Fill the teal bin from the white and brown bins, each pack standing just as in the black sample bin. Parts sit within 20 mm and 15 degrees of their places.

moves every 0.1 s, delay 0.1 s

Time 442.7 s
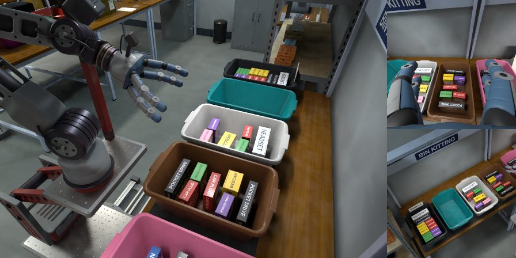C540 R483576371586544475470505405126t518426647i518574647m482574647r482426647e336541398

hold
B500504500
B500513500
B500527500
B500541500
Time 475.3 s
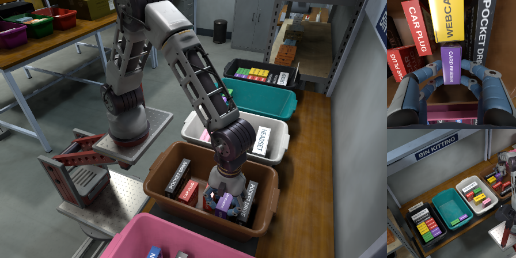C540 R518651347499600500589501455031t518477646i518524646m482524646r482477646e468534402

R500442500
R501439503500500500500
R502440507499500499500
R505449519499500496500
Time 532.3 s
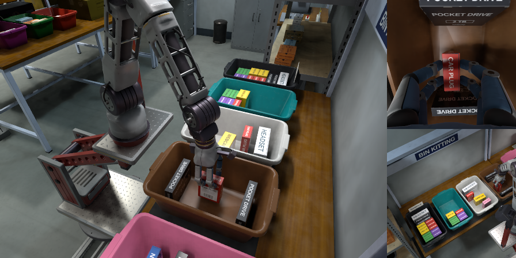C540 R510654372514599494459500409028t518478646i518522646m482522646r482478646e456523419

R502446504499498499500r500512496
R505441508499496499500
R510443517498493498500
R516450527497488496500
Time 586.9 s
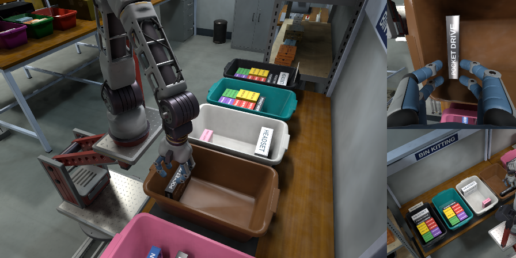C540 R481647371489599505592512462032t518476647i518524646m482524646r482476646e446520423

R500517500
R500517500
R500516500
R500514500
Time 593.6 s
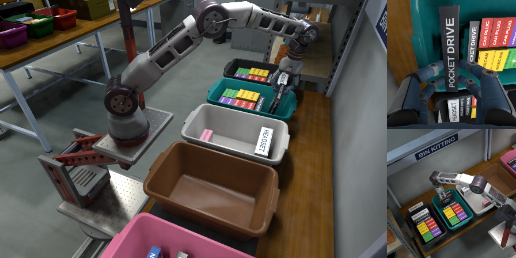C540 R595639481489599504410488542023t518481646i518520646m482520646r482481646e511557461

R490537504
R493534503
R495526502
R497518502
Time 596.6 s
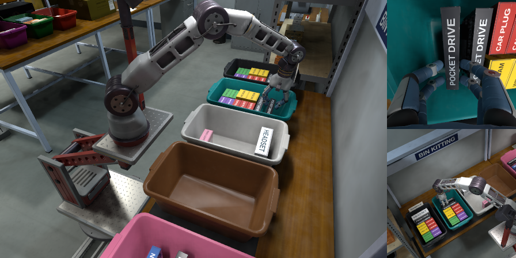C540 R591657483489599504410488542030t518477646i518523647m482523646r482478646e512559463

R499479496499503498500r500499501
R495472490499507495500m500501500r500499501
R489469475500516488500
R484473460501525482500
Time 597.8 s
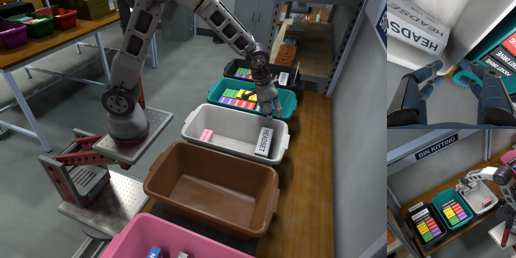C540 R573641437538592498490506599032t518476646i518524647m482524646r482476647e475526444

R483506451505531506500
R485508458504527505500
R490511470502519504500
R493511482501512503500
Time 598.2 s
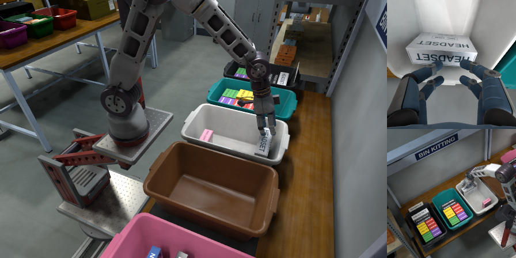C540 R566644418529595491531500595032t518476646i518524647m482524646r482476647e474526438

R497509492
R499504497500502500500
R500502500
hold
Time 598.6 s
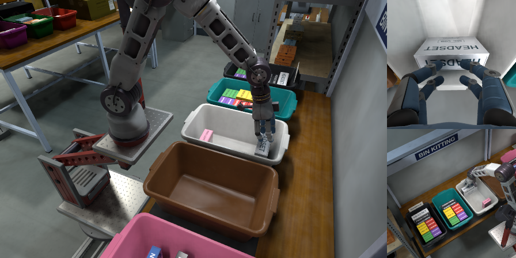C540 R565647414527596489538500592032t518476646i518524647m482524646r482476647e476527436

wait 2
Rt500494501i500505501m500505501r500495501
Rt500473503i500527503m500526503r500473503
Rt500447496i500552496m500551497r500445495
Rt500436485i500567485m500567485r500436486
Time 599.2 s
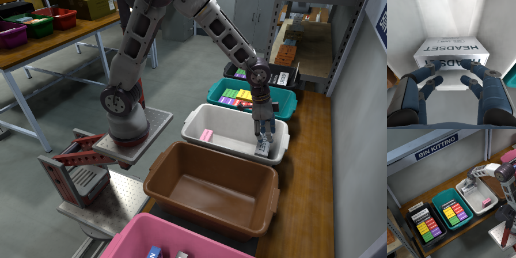C540 R565647414527596489538500592045t518469648i518530648m482530648r482470648e476528436

Rt500450480i500555480m500555481r500445479
Rt500471483i500534482m500534482r500467482
Rt500488491
hold
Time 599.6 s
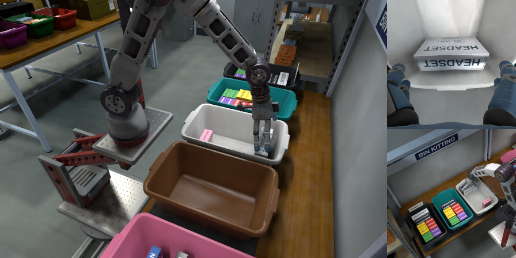C540 R565647414527596489538500592126t518408635i518597633m482597633r482403633e476528436

Rt500494494
hold
Rm500499500r500501500
R500501500t500504503i500496503m500495503r500505503
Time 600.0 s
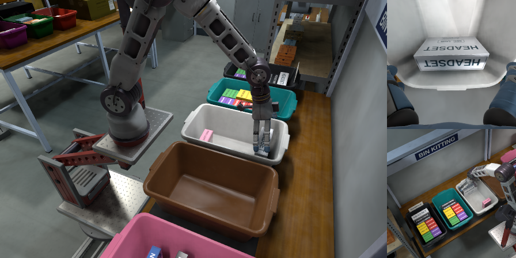C540 R565647414527596489538500592126t518399628i518602629m482601629r482399629e476528436

R500503500t500505504i500494504m500494504r500506504
R500505500m500494503r500506503
R500506500t500505503i500496502
R500506500t500504504i500496502
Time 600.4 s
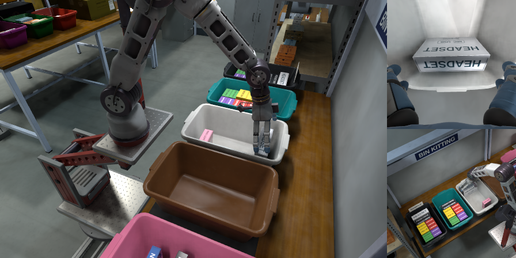C540 R565648414527596489538500592126t518404631i518597632m482594634r482406634e476528436

R500506500t500501501i500499500m500499501r500501501
R500508500t500504502i500495503m500494504r500506504
R500513501t500501501i500498501m500500501r500500501
R500516501m500501500r500499500
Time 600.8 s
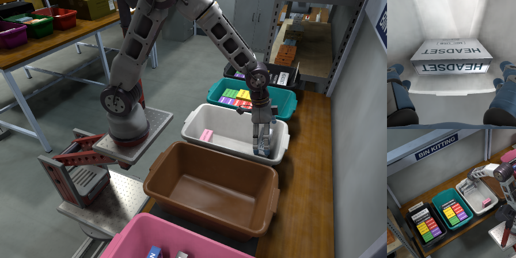C540 R565651414527596489538500592126t518408634i518593634m482590636r482410636e478529436

R500514500r500497498
R500512500m500501499
R500510500
R500507500
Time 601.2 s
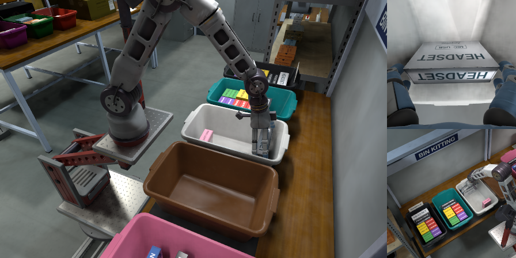C540 R565657415527596489538500592126t518407635i518592635m482592635r482408635e481531435

hold
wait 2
Rt500504503m500499501r500502501
Rt500507505m500496503r500505504
Rm500492506r500504503
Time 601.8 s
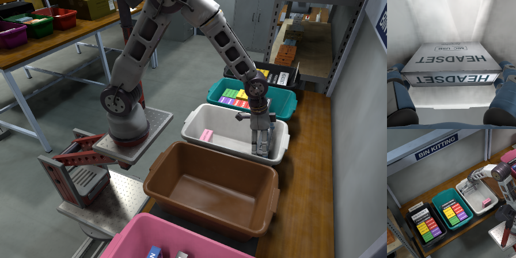C540 R565658415527596489538500592126t518409636i518593634m482592635r482408635e482531435

Rt500501500m500493505r500505504
Rt500499499m500498501r500506504
Rt500504502i500496503m500494503r500505503
Rt500508505i500491506m500489505r500510505
Rt500510505i500489506m500487506r500511505
R500499500m500486506r500512505
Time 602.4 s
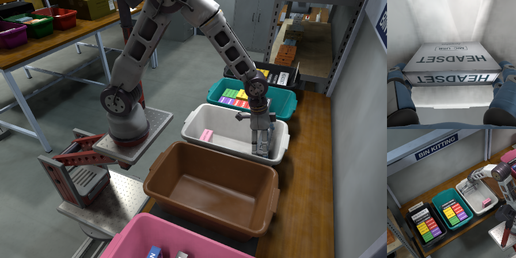C540 R565658415527596489538500592126t518412638i518591636m482588638r482413639e482531435

R500491500m500487506
R501479500t500507504i500491505m500486506r500512505
R501462500i500491505
R501451500
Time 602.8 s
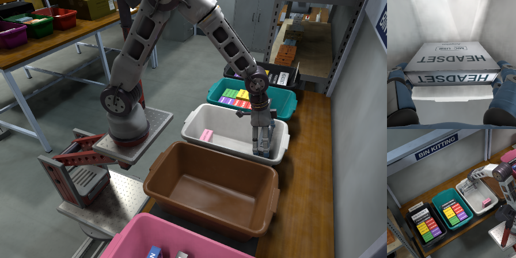C540 R565653415527596489538500592126t518415639i518589636m482587638r482415639e480530435

R500442501
R502440504
R506441511501500499500
R511448521503500497500
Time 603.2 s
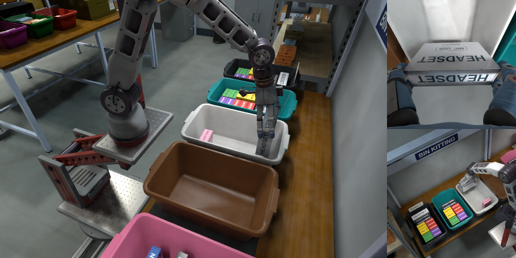C540 R565629416527596489538500592126t518414639i518589636m482586638r482415639e468524438

R517463534505500496500
R522479546506500495500
R526491552505500495500
R527496554504500496500
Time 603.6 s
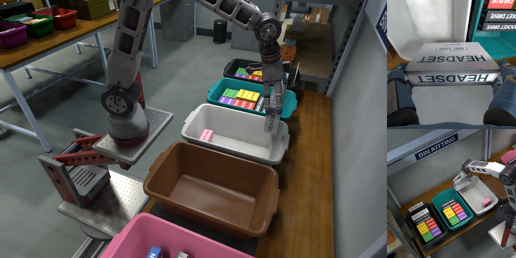C540 R573616431533594495538491592126t518414639i518589637m482586638r482415639e464522442

R528500555502501499500
R527501555500501501500
R527502555497502503500t500507504i500492504m500486507
R527506553496502504500
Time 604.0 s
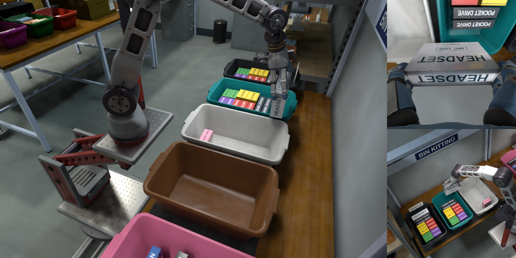C540 R585616453534594496539490591126t518414639i518589637m482586638r482415639e473526448

R525513548495502505500
R520519538496502504500
R512521524497501503500
R505519511
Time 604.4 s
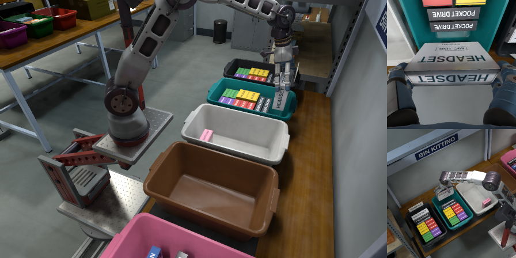C540 R594622471527596488543499590126t518414639i518589636m482587639r482415639e487534458

R502512503
R500506501
R500502500
hold
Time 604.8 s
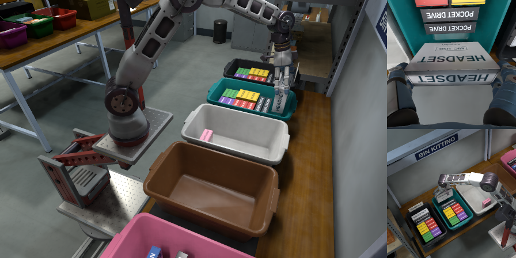C540 R595626473526596488543500591126t518414639i518589636m482587639r482415639e490537460

Ri500493503
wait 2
R498508500
R497519501
R497530501
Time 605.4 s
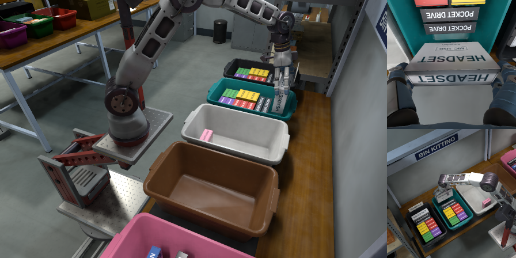C540 R595627473527596488542500591126t518414639i518589636m482587639r482415639e491537460

R496535502
R496537501
R496537502
R497535501
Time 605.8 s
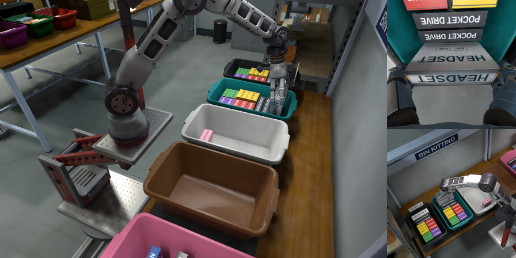C540 R593641473526596488543500591126t518414639i518589636m482587639r482415639e494540461

R497531501
R498523501
R499516501
R499511501
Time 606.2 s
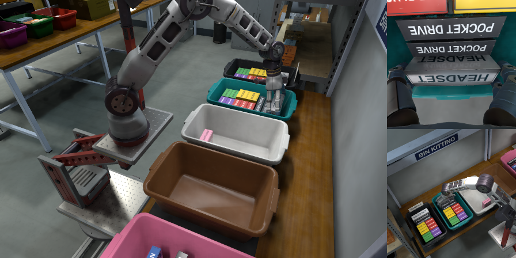C540 R592654474526596488542500591126t518414639i518589636m482587639r482415639e498543463

R499509500
R499505500
hold
hold
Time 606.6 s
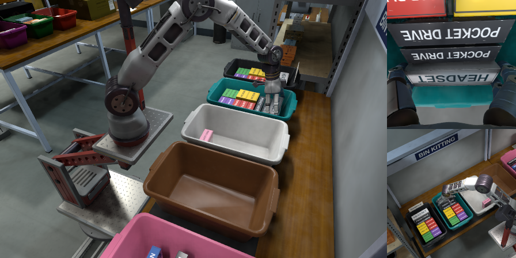C540 R592658474527596488542500591126t518414639i518589636m482587639r482415639e499545463

R500501500t500504502i500497502m500492504r500505503
Rt500499500i500500501m500500501r500499500
Ri500501500m500501500
R500500500500500500500t500499499m500500499r500500499
Ri500500499m500500499r500500499
Rt500500499i500501500m500500499r500499499
Rt500499499i500501500m500501499r500499499
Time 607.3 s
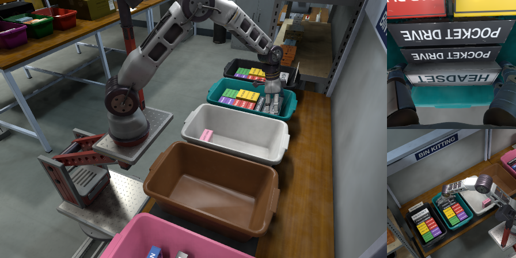C540 R592658474526596488542500591126t518412637i518591635m482590637r482413638e499545463

Rr500499499
R500498500
R500494500i500499500
R500490500
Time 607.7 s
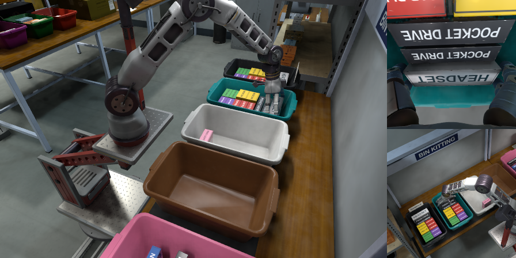C540 R592657474526596488542500591126t518411637i518593634m482590636r482412637e499545463

R500488500t500499499m500501499r500499500
R500483500t500498499r500498499
R500475500
R500466500r500498499
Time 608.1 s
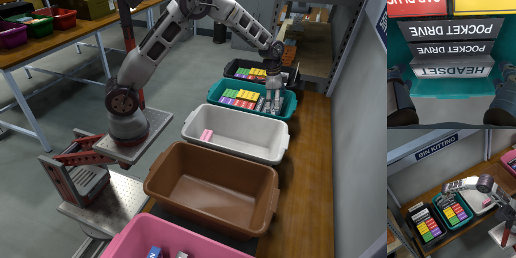C540 R592651474526596488542500591126t518410636i518592635m482591635r482411636e497543463

R498461500i500499501
R492459498501499499500
R484460497503499498500
R473465494506499497500
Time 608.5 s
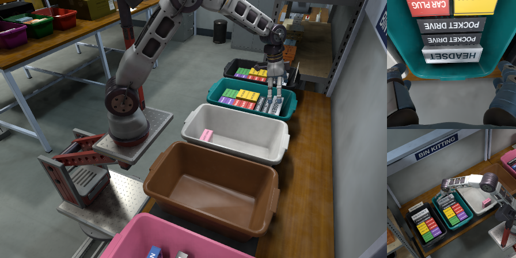C540 R590635474528596489542498591126t518409636i518591635m482591635r482409635e490537461

R462473492508499496500
R456479490509499495500
R456483491508499496500
R463487492507499497500
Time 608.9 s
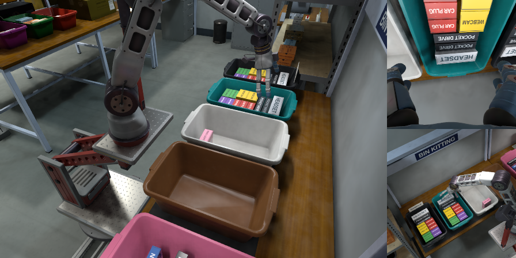C540 R574625471534594500540486591126t518409636i518591635m482591635r482409635e472526455

R474490495505499497500
R486495496503499498500
R494498499
hold
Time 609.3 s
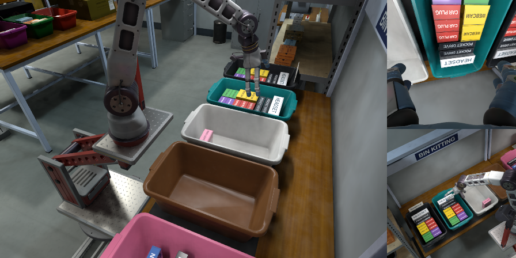C540 R565621469537593506538479590126t518409636i518591635m482591635r482409635e459520451

R500500501500500501500
hold
hold
hold
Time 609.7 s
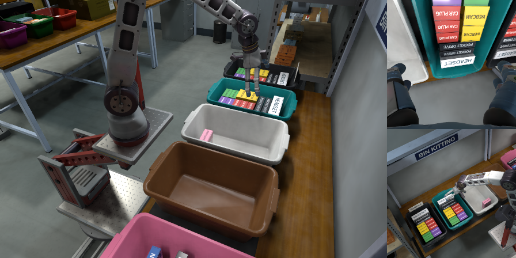C540 R565621469537593506538479590126t518409636i518591635m482591635r482409635e458520451

hold
hold
hold
hold
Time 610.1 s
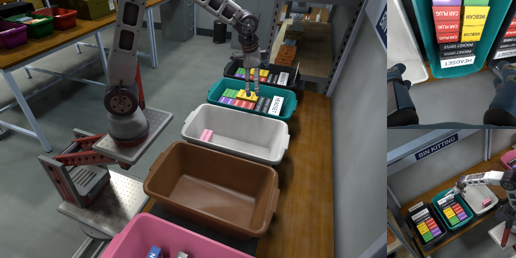C540 R565621469537593506538479590126t518409636i518591635m482591635r482409635e458520451

hold
hold
hold
hold
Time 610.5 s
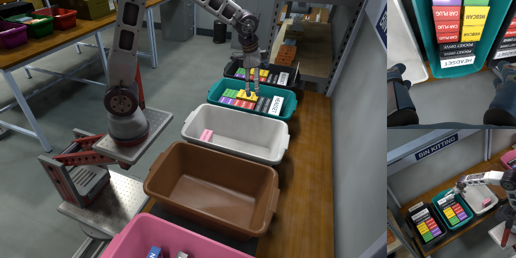C540 R565621469537593506538479590126t518409636i518591635m482591635r482409635e458520451

done
